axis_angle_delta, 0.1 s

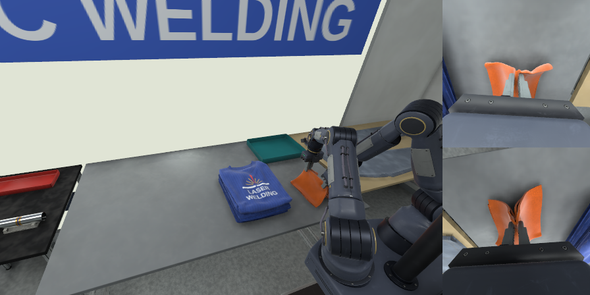R 411 -102 895, 29 -1 -96, 4 100 0, 8. L 556 -107 892, 0 0 -100, -4 -100 0, 9. Base. Camera -155 674 1614, 80 -28 -54, -31 -95 3

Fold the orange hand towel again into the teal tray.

right position: 0.0 0.0 2.1; rotation: -0.23 0.82 0.52 0.1; gripper: 0.4
left position: 0.0 0.0 2.1; gripper: 0.5
base: 0.0 0.0 0.0
